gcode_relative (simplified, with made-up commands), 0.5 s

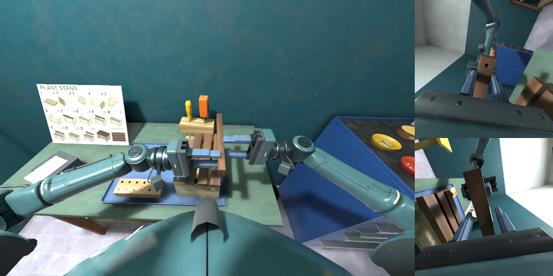R 378 -56 252, 3 100 1, 0 -1 100, 50. L 335 -23 251, -2 -100 1, -1 -1 -100, 31. Base. Head 0 45. Camera 111 0 557, 71 0 -71, 0 -100 0

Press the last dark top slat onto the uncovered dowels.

T1 G91 G1 X0.0 Y0.3 Z0.0 A0.0 B0.2 C0.0 S4.8
T2 G91 G1 X0.0 Y0.0 Z0.0 A0.0 B0.0 C0.0 S0.0
